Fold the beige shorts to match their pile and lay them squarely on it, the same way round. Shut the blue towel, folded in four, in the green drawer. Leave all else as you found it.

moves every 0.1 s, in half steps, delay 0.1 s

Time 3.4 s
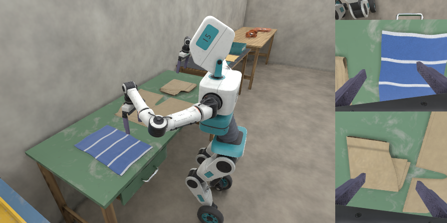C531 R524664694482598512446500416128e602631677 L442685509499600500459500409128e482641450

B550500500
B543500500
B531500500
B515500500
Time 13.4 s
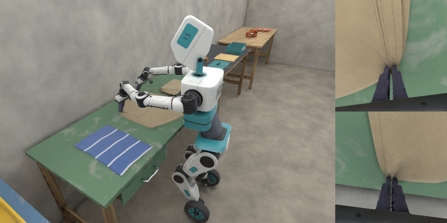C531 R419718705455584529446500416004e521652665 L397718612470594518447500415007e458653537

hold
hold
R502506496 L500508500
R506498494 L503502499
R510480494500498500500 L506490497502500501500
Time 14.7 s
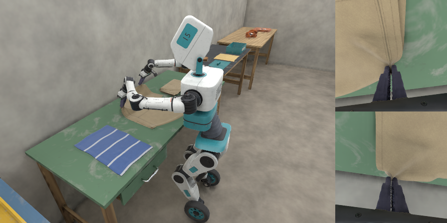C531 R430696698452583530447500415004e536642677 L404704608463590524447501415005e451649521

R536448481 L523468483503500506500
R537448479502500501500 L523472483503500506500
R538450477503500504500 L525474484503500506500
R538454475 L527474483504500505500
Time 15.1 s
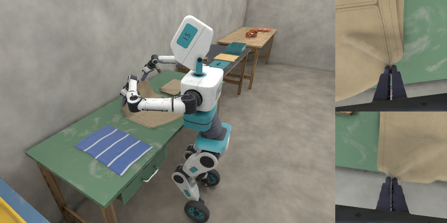C531 R438684693450581531447500415004e545637682 L409697604458587527447500415005e449647513

R541454475 L528474481504500505500
R542456473502500501500 L527476480503500506500
R544458474501500503500 L528478481503500506500
R547460473501500503500 L531480481503500506500
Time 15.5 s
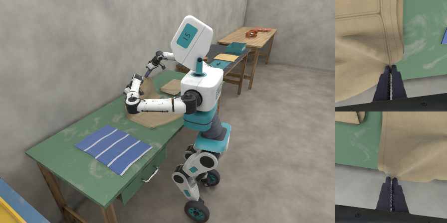C531 R447674687449579532447500415004e552634684 L415692600454584530447501415005e448645506

R548464471 L530482478503500506500
R549468469502500501500 L532486479502500505500
R551472469502500501500 L532486479503500504500
R551474469 L532486479503500504500
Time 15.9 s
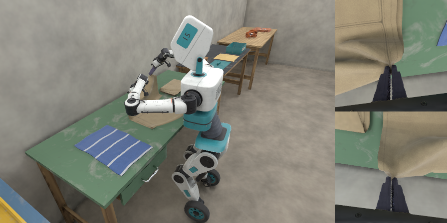C531 R458666680447578533447500415004e560632686 L422688596450580532446500416005e448644501

R552476467499500502500 L532486479503500504500
R554478468 L534488480503498504500
R555480466500500500500 L534488480502498505500e500502487
R553482465 L533490477500500504500e500504487
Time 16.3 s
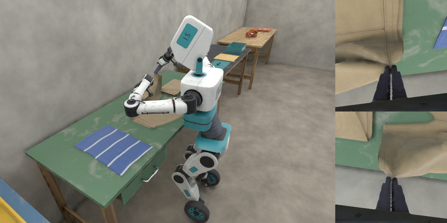C531 R470661673446577533447500415004e568631687 L430685591447578534447501415005e448643496

R553484465500500500500 L533492477501500503500
R555486466 L535494478503500504500
R555488466502500501500 L534492480503500504500
R549492468 L531496481501500503500
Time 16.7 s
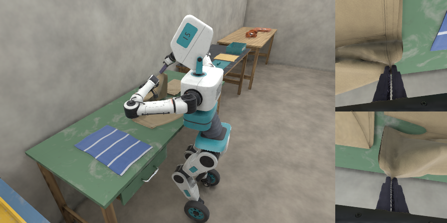C531 R483657665445576534447500415004e575630687 L437683586445575536446501416005e448644493

R542496473 L527498483501500503500
R530496482 L520498488
R517498489 L511500492
R507500495 L504500497500498500500
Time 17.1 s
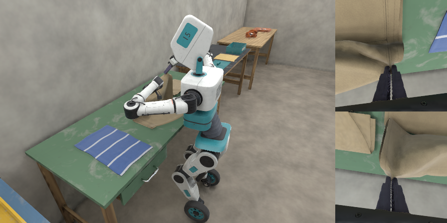C531 R491656660445576534447500415004e579629687 L443682583444574537446501416005e448643491

hold
hold
hold
hold
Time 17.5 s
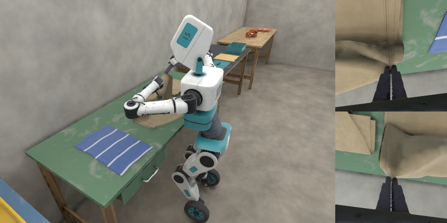C531 R492656660445576534447500415004e579629687 L443682583443574536447501415005e448643492

hold
hold
hold
hold
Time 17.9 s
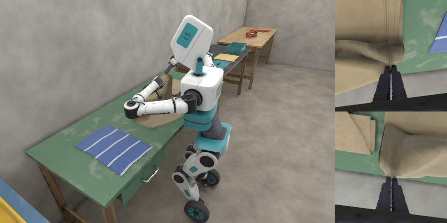C531 R492656660445576534447500415004e579629687 L443682583443574536447501415005e448643492

hold
hold
hold
hold
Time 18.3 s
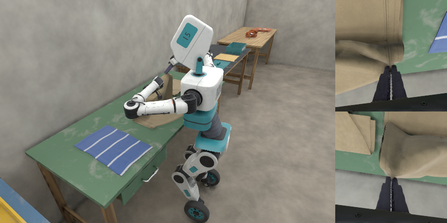C531 R492656660445576534447500415004e579629687 L443682583443574536447501415005e448643492

hold
hold
hold
hold
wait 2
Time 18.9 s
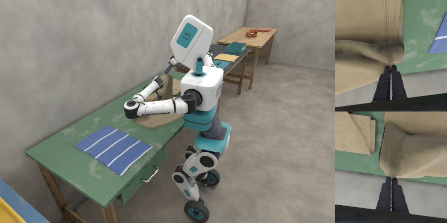C531 R492656660445576534447500415004e579629687 L443682583443574536447501415005e448643492

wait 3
B499500500
R497500501 L497500501
R496500503 L495500502 B498500500
R494500503 L495500502 B497500500
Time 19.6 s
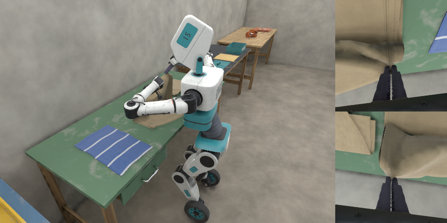C531 R492656660445576534447500415004e579629687 L443682583443574536447501415005e449643491

R495498502 L495500502 B496500500
R492498502 L492498502 B495500500
R491500504 L489500503 B495500500
R490500506 L488500505 B494500500
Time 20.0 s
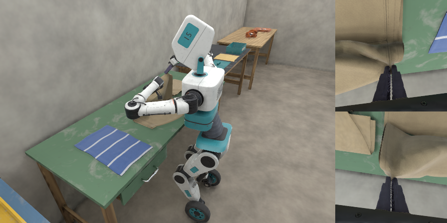C531 R492656660445576534447500415004e580629686 L443682583443574536447501415005e450643491

R487500507 L487500507 B493500500
R485500506 L487498507 B493500500
R485500506 L485498506 B492500500
R483500507e498492499 L485500508 B491500500
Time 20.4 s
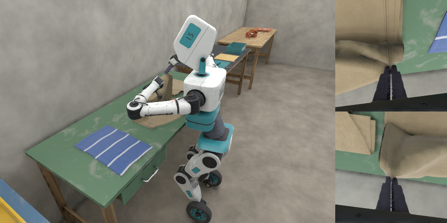C531 R492656660445576534447500415004e581629685 L443682583443574536447501415005e453643490

R483498507e492494498 L483500507 B490500500
R482496508e493498501 L482498508 B490500500
R481500510e491498500 L479498509 B489500500
R478500511 L479500509 B489500500
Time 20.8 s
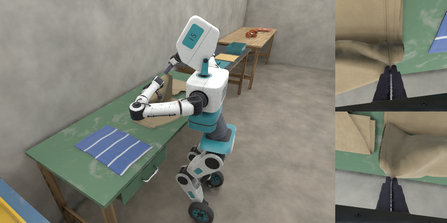C531 R491656660445576534447500415004e583628683 L443682583443574536447501415005e457644488

R479500509 L479500509 B488500500
R478500511 L476500510 B487500500
R476498510 L475500512 B487500500
R474498511 L475500512 B486500500
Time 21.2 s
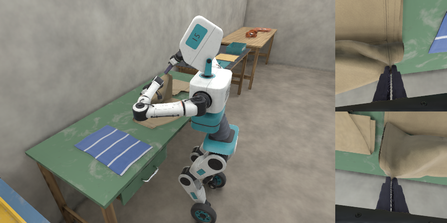C531 R491656660445576534447500415004e585628681 L443682583443574536447501415005e461644487

R473500512 L474500511 B486500500
R475500512 L474498511 B486500500
R475500512 L473498512 B485500500
R472500514 L473500512 B484500500
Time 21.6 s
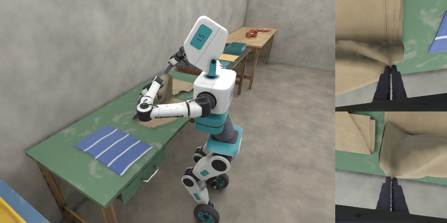C531 R491656660445576534447500415004e587628678 L443682583443574536447501415005e467644485

R472498514 L473498512 B484500500
R471498512 L470498513 B484500501
R470500513 L468500512 B484500501
R470500513 L470500513 B484500500
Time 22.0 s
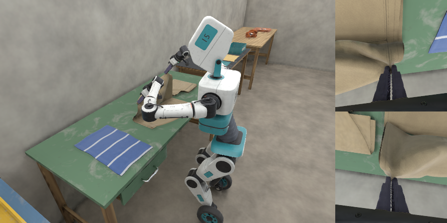C531 R491656660445576534447500415004e589628674 L443682583443574536447501415005e473644484

R470500513 L470500513 B484500500
R470498513 L470498513 B483500500
R470498513 L470498513 B483500500
R470498513 L470498513 B483500500
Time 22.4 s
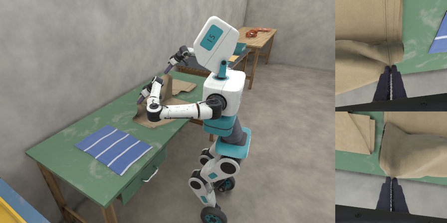C531 R491656660445576534448500415004e591627670 L442682583443574536447501415005e480644484

R469500515 L469500515 B483500500
R469500515 L468500512 B483500500
R470500513 L470498513 B483500500
R470500513 L470498513 B483500500
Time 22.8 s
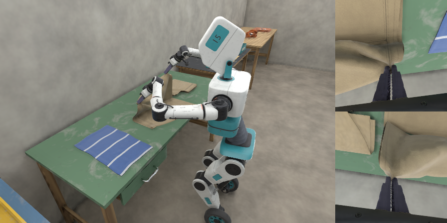C531 R491656660445576534447500415004e593627666 L442682583444574536447501415005e487644484

R469498515 L470500513 B484500500
R470498513 L470500513 B484500500
R470500513 L470500513 B484500500
R470500513 L470498513 B484500500
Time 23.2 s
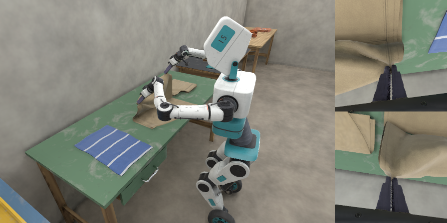C531 R491656660445576534448500415004e595627661 L442682583443574536447501415005e494643485

R473500512 L471498512 B484500500
R473500512 L473500512 B484500500
R473498512 L473500512 B485500500
R473498512 L473498512 B486500500
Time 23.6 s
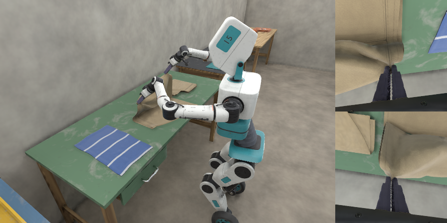C531 R491656660445576534448500415004e597627656 L442682583444574536447501415005e501643487

R473500512 L474500511 B486500500
R475500512 L475500512 B486500500
R478498511 L476498510501500503500 B487500500
R477498508 L476498510 B487500500
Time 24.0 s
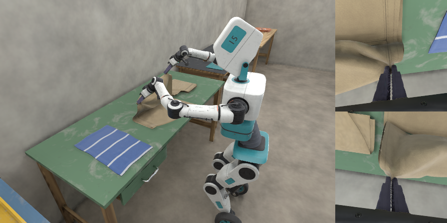C531 R491656660445576534447500415004e598627651 L442682583444574536447501415005e508642489

R476500510 L476500510 B488500500
R479500509 L479500509 B488500500
R481500510 L481500510 B489500500
R482500508 L482500508 B490500500
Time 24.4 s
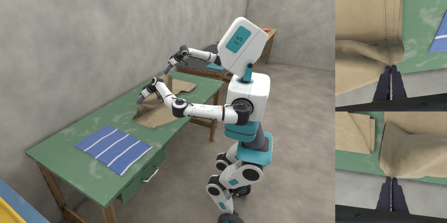C531 R491656660445576534448500415004e599627647 L442682583443574536447500415005e514642491

R482500508 L483498507 B490500500
R483500507 L483498507 B491500500
R485498506 L485498506 B492500500
R487500507 L485500506 B492500500
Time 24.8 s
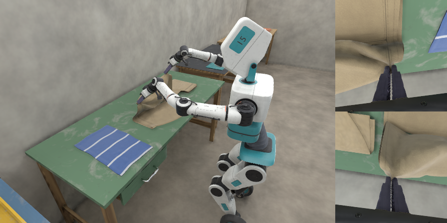C531 R491656660445576534448500415004e599626643 L442682583443574536447500415005e519642494

R488500505 L487500507 B493500500
R490498506 L488498505 B494500500
R491498504 L491500504 B495500500
R491500504 L492500502 B495500501
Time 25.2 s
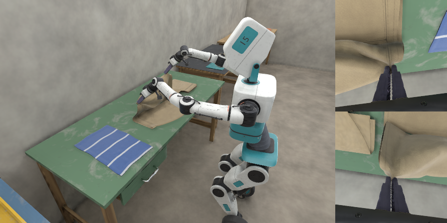C531 R491656660445576534447500415004e600626640 L442682583443574536447500415005e524641497

R494500503 L492498502 B496500501
R495500502 L495500502 B497500500
R496500503 L496500503
B499500500
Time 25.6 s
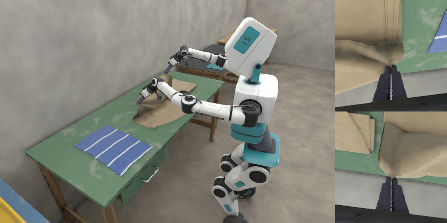C531 R491656660445576534448500415004e600626638 L442682582443574536447500415005e526641499

hold
R500498500 L500500500
hold
hold
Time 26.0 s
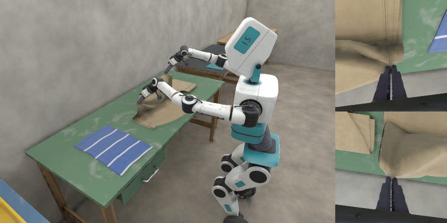C531 R491656660445576534448500415004e600626637 L442682582443573536447500415005e527641499

hold
hold
R500500500501498503500 L500500500502502501500
R500500500502496505500 L500498500503502504500
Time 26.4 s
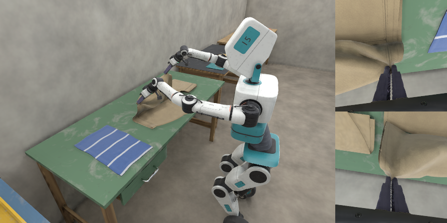C531 R490656660445576534448500415004e600626637 L442682582443573536447500415005e527641499

R503498499504494509500 L501498498505504507500
R504496497506492515500 L504498497509508509500
R507498495507490517500 L506496497512512511500
R511500492506488519500 L508498498513512514500
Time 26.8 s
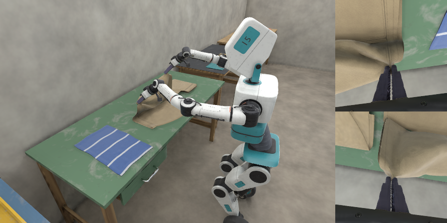C531 R491655659438571534451499413004e605628642 L442682582441569541444501417005e524643492

R515500490507486520500 L509498496513512514500
R517500489507486520500 L512498495513514514500
R521502486507486520500 L513498493513514514500
R522502485507486520500 L513500493513512514500
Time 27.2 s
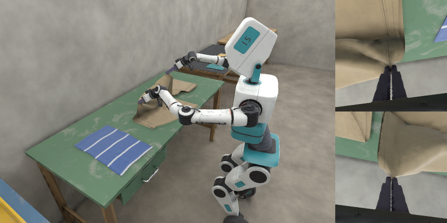C531 R494656657425558531460498408004e617634649 L445681582438558554436502424005e521648479

R525504484507488520500 L513498493513512514500
R526504485507488520500 L515498492513514514500
R529504484509486521500 L516500491513514514500
R531506481509486521500 L517500489513512514500
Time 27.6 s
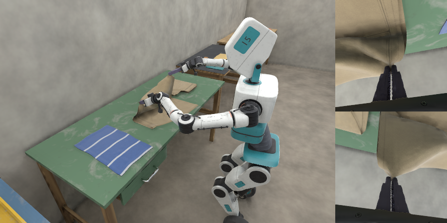C531 R500656654414544526470498405004e630639653 L448681580439545565428502431005e521654468

R536510481507486520500 L517502489513512514500
R539514478506486519500 L517502489513512514500
R544522474503488520500 L520506488513512514500
R546528470501488519500 L520510488514512512500
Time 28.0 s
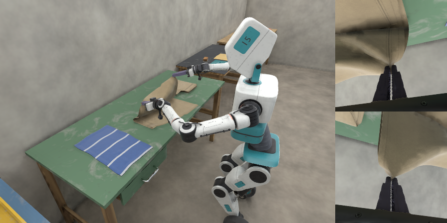C531 R507659649406528519480500402004e644645655 L452681578441532574422501438005e523660459

R537526474502490513500e546528495 L516510491511510508500
R523518483502494508500e526534494 L511508492509506505500
R514514487502496505500e518546492 L510508494507504504500
R515512490500496504500e520554488 L508508493507504504500e512528491
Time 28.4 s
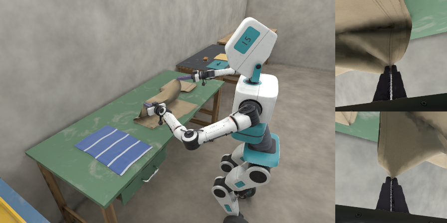C531 R515664644402518513487500401004e654652654 L456684575445522581417500444005e526667453

R517512489500498504500e521556486 L508508493505504503500e512526491
R519514490501498507500e523556483 L510510494505504503500e512524491
R523518487502496508500e528564474 L514512492508506507500e516528488
R528522486502496508500e533568468 L516514488510506507500e521534486
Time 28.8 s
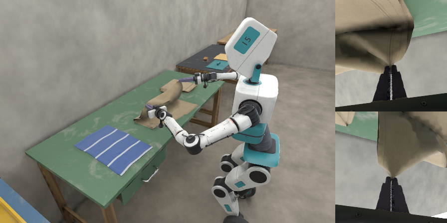C531 R519667641402514510490500401004e659663651 L458686574447517583416501446005e528673451

R527520488501496507500e531556469 L514514487509506505500e518530487
R518514492500498504500e521538477 L511512492507504504500
R510508494 L505508496504502502500
R504502497499500502500 L503502499
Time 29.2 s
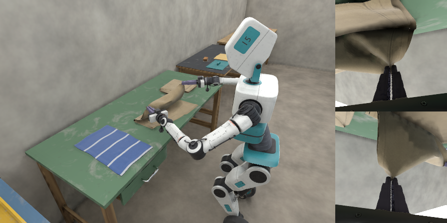C531 R525671639401509507493500400004e665675645 L461688572450509586413500450005e533679449

hold
hold
hold
hold
R504504497 L503502499
